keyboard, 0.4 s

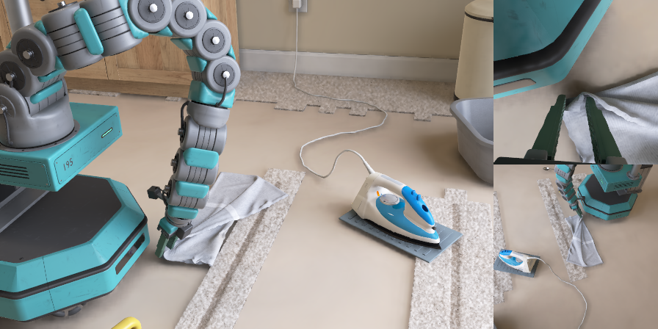R -253 860 1154, -37 88 29, 62 0 78, 30. Camera 885, -3 48 88, 100 5 0

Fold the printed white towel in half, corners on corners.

> d2 r24 w2 e1
